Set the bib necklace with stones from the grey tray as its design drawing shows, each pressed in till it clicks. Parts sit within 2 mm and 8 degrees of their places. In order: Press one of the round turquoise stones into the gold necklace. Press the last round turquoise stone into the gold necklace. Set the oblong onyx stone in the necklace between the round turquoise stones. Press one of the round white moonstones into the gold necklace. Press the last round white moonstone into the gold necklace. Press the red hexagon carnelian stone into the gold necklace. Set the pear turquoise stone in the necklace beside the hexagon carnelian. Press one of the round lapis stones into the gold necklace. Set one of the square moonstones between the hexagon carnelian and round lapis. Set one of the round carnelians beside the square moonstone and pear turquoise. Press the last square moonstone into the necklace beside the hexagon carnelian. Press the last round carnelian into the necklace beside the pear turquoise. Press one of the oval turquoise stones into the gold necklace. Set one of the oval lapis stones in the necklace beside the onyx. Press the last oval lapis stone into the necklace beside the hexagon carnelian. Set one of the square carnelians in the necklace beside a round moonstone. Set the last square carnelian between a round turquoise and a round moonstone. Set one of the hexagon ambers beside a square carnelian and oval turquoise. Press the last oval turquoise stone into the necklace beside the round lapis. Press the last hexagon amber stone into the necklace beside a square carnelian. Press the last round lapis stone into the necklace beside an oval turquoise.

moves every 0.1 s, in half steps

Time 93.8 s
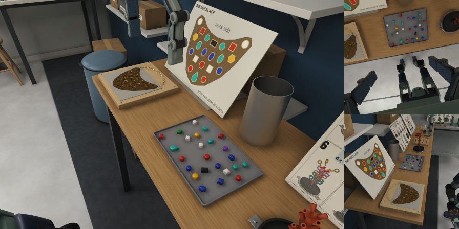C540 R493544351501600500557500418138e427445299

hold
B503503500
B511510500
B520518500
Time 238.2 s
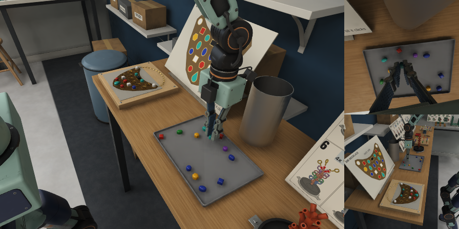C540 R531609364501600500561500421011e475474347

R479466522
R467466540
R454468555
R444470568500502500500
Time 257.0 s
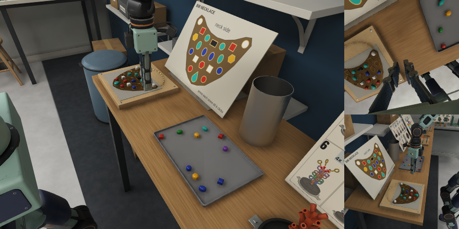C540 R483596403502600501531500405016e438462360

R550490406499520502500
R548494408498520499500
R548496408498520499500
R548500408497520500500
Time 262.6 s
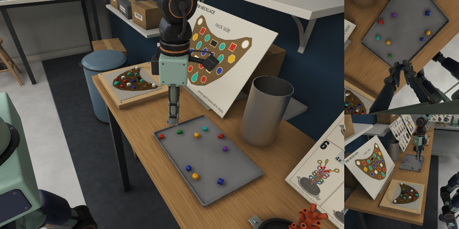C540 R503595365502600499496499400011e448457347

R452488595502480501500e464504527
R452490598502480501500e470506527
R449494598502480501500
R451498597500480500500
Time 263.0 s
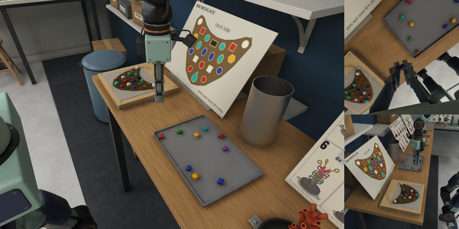C540 R492592387502600500511500401011e440458353

R451502597500480500500
R451504600502480501500
R452506598502482501500
R452510598503480500500
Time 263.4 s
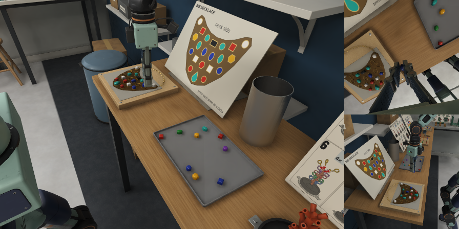C540 R481593409501600499525499403011e436463362

R451512597503480500500
R451514597502480501500
R452516595502480501500
R454522589503482500500
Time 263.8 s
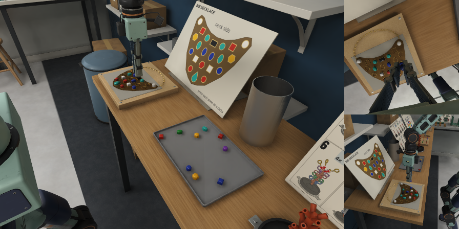C540 R471596430501600500540499408011e432472372

R459524580503484500500
R469528562503486500500
R480532543502488501500
R489528522502492501500
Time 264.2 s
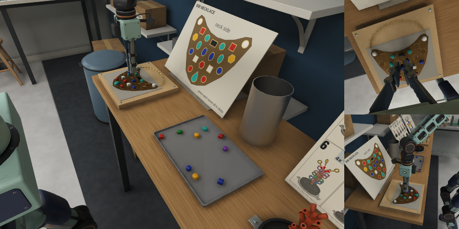C540 R464603444501600500550500413011e431481380

R498520509501496498500e494514511
R500510503501498498500e493506505
R498504499e496502502
hold
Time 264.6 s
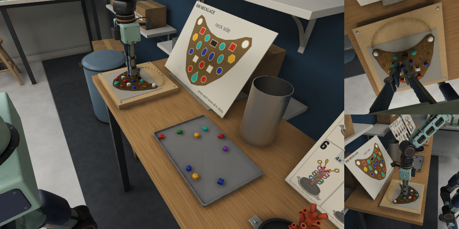C540 R463605445502600501552500414011e430483381

hold
hold
R502508501
R503514503500498500500
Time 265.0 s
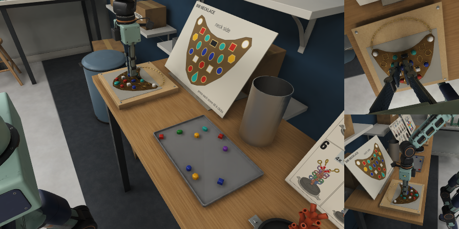C540 R463606445502600501552500414011e430483381

R502516501
R500512500
R500508500
R500506500
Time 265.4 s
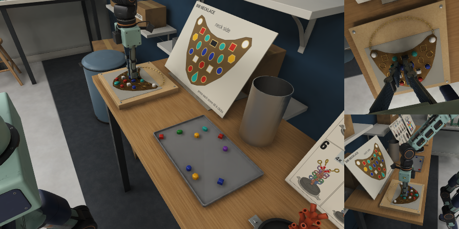C540 R463609445502600501552500415011e431485382

R500508500
R500512500
R500518500
R500522500
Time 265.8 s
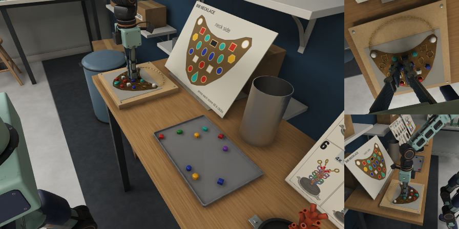C540 R463609445501600501552500415011e431486383

R500526500
R502528501
hold
hold
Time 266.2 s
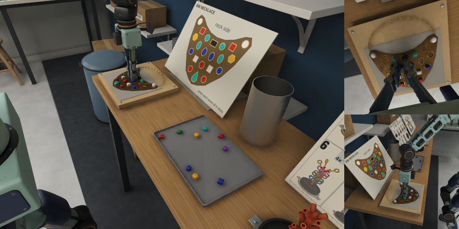C540 R463610445501600501553500415011e431486383

R500516500
R500506500
R500500500
R500496500
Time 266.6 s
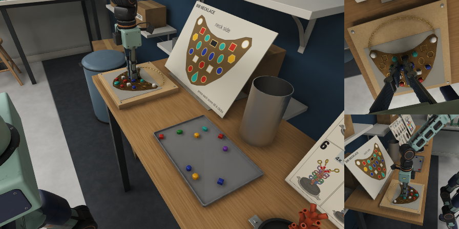C540 R463610445502600501552500415011e431486383

hold
hold
R500498500500500500510
R500500500500500500505
hold
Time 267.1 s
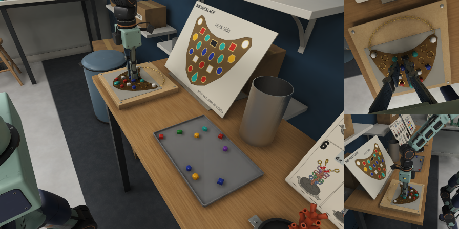C540 R463610445502600501552500415016e431485383

hold
R500500500
hold
R500498500
R500496500
R500490500
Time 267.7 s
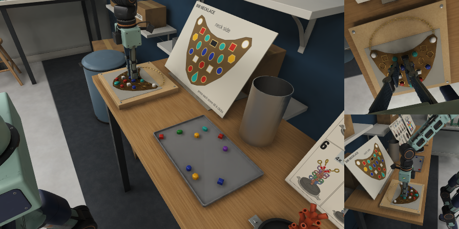C540 R464609445502600501552500415016e431485382

R500482497500500500503
R504470485500496500500
R510464472500492500500
R521464450500484500500
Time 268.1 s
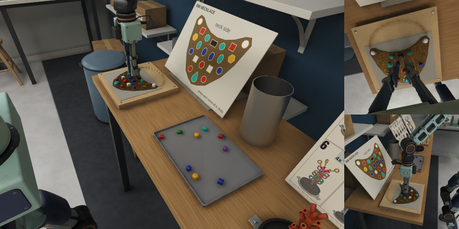C540 R465603442502600501555500416019e431480379

R529468431499476502500
R536468413499470502500
R540472405499468502500
R541478401497466500500
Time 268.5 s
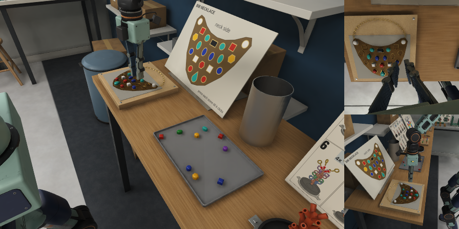C540 R473596422501600501573500432019e436468367

R541484401497464500500
R539492400497464500500
R543500398497464500500
R542510400499464502500
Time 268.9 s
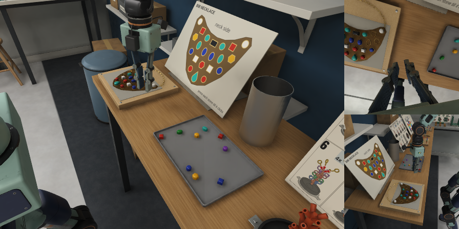C540 R482595400501600500589499455019e443460355

R541516401499466502500
R539522403497466500500
R539528403498464499500
R536532413498464499500
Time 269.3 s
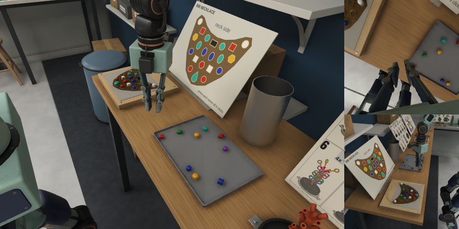C540 R490600378501600500598499479019e451458346

R532536420498466499500
R523540441497470500500
R515540463497474500500
R507532482498480499500
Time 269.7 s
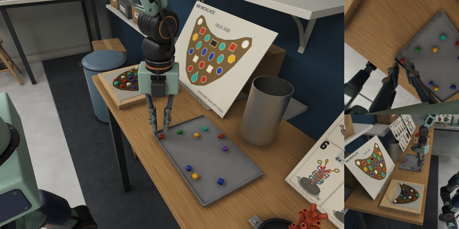C540 R495609367501600499600499501019e460461342

R504520493501488498500
R501510498500494500500
R500506500
hold
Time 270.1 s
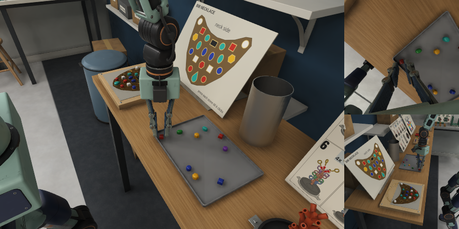C540 R495611367501600499600499505019e463462343

hold
hold
R502500504
R502500507503500500500
R503504505
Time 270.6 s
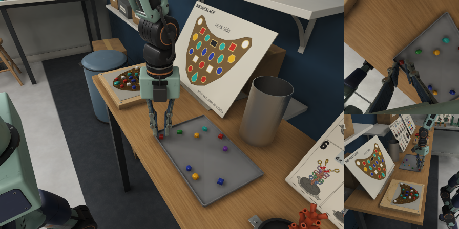C540 R495611367501600500600499505019e463462343

R502508501502502501500
R500510500
R500510500
R500508500
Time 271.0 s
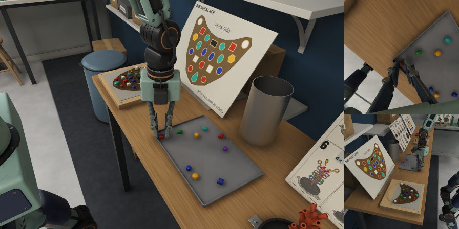C540 R495613367501600500600499505019e464464343

R502506501
R506504502
R510500501
R513500500
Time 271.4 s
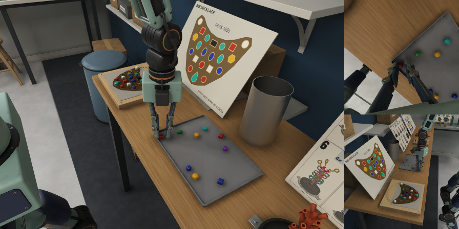C540 R496614368501600500600499505019e465465344

R513500500
R514502502e502504504
R516502500e502504504
R517502501
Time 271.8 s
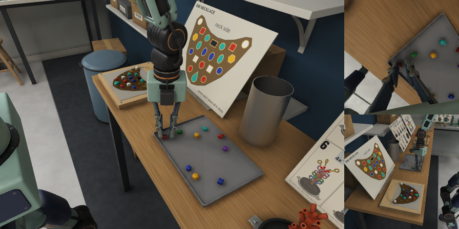C540 R499613368500600500600500505019e466465344

R516502500
hold
hold
R497498500
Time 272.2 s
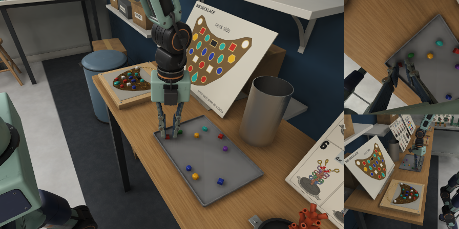C540 R501613368500600500600500505019e467466344

R493494499
hold
R497498500
hold
hold
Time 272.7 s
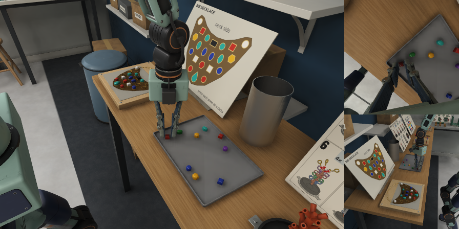C540 R500613368501600500600499505019e466465344

R498504499
R497506497
R498508499
R500508500
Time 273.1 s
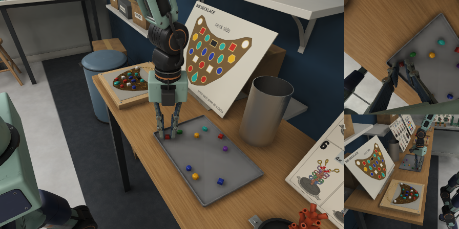C540 R500614368501600500600499505019e466465344

R500506500
hold
hold
R500502500500500500481
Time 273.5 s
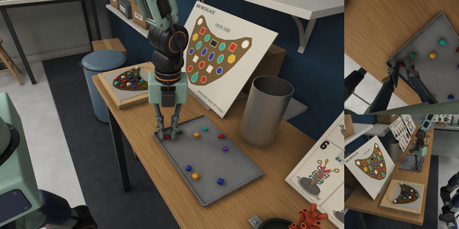C540 R500615368501600500600499505019e467466344

hold
hold
hold
hold
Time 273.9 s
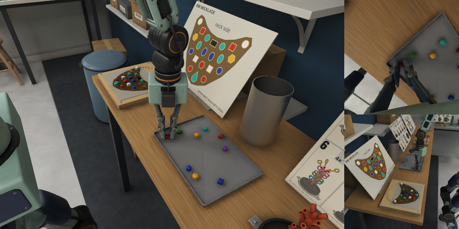C540 R500615368501600500600499505012e467466344

hold
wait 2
R500492500
R500484500
R498476499
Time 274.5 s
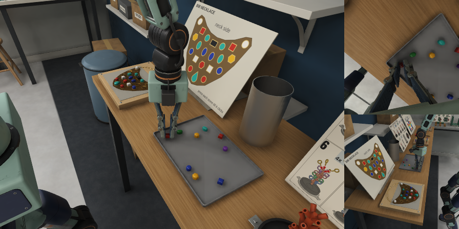C540 R500613368501600500600499505012e466465344

R499470502
R495464512
R490462528500498500500
R480462549500494500500
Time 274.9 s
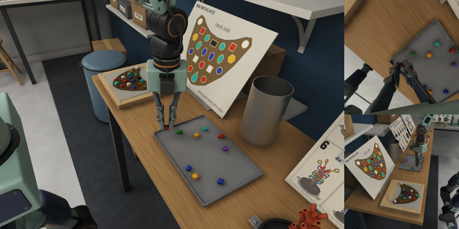C540 R498606370501600501600499505012e461461342

R474464569500490500500
R468464585500488500500
R463466594500486500500
R461470597500484500500
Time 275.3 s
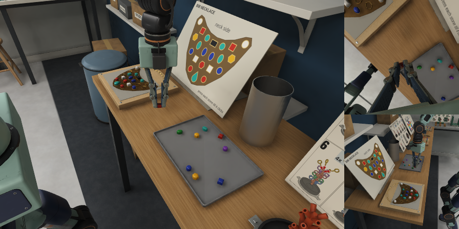C540 R492598388501600500599499514012e454460346

R459474599500484500500
R461478600500486500500
R461484600500486500500
R460492602502484501500
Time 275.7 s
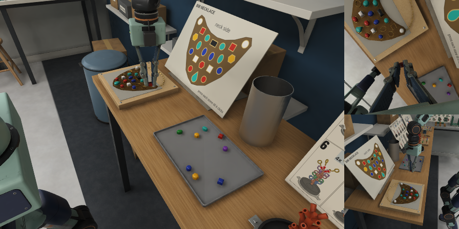C540 R483593410501600499597499525012e450463355

R460498602503484500500e483530551
R461504600501486498500
R460508602501486498500
R461516600502484501500
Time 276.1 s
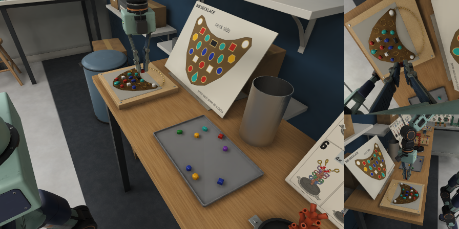C540 R475593432501600500593499536012e447471367

R463520597502484501500
R466524591503486500500
R468526582503486500500
R476532563501488498500
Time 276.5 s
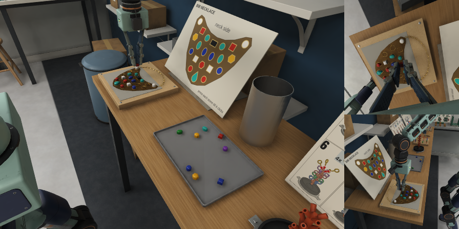C540 R467598452501600500589499546012e445485379

R485536543501490498500
R493530520503492500500
R498518506
R500510500
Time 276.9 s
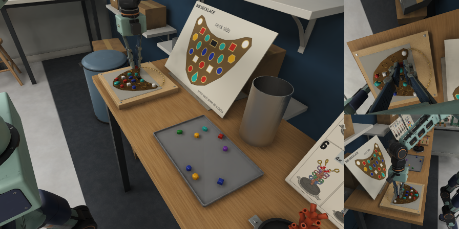C540 R465605458502600500586498551012e445492383

R500506500
hold
hold
hold
R499508502
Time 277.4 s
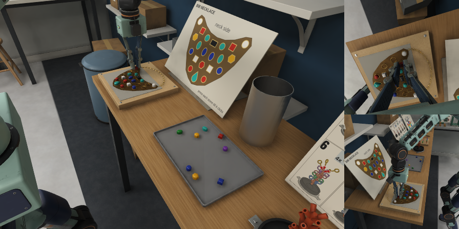C540 R465605458501600501586498551012e445492383

R499516502499498502500
R499518502
R500514500
R499508502
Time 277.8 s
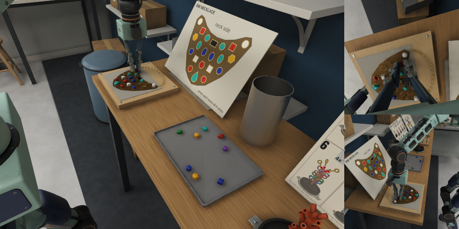C540 R465609458501600500585499552012e446495384

R500506500
R500508500
R500514500
R500520500
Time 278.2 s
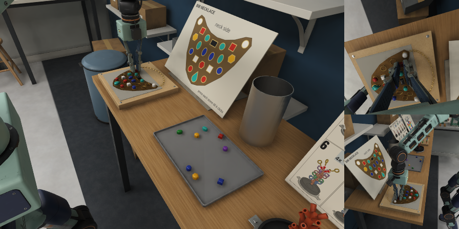C540 R464609458501600500585499552012e446495385

R500526500
R500528500500500500500
R499530502
hold
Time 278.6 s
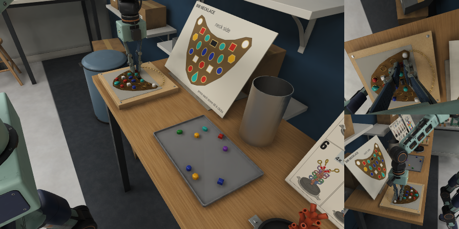C540 R464610458501600501585499552012e446495385

hold
hold
R500516500
R500506500
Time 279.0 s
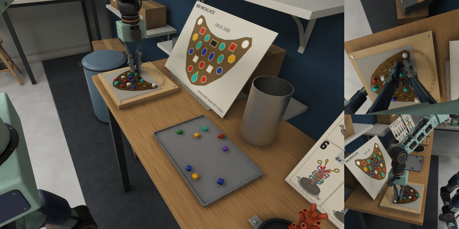C540 R464610458501600501585499552012e445495385

R500500500
R500496500
hold
hold
R500498500500500500510
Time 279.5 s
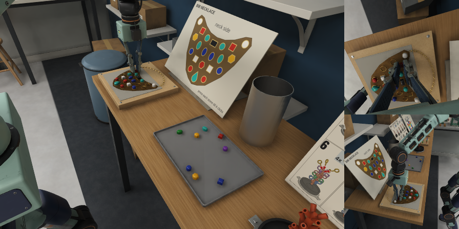C540 R464610458501600500585499552012e446495384

R500500500500500500505
R500500500
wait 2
R500500500
R500498500
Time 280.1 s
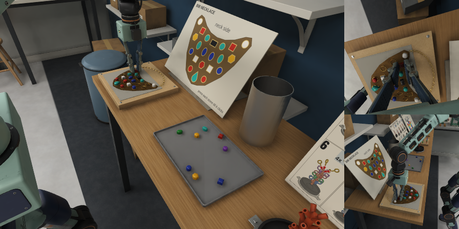C540 R464609458501600501585499552017e446495384

R500496500
R500488500
R501482498
R509474489
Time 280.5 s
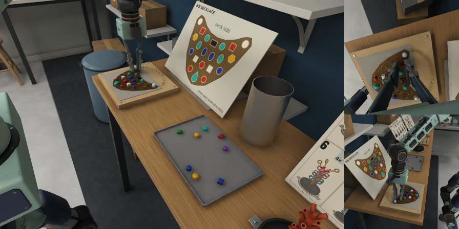C540 R464608458501600501585499552017e445493384

R519470477500498500500
R535468459500496500500
R547470443498494499500
R559474429498492496500
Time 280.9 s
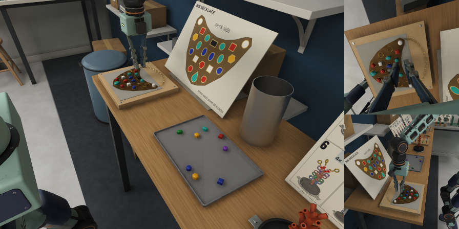C540 R472600450502600501584498554017e449485377

R561478426498492496500
R565478422498490496500
R568480421498490496500
R565482422498490496500
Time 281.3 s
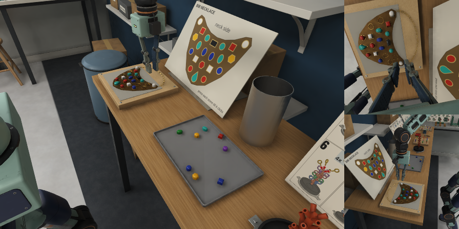C540 R486596433505600500580496560017e454475367

R565486422498490496500
R567490423498490496500
R567496423498490496500e518480460
R567500423500490497500e518482463
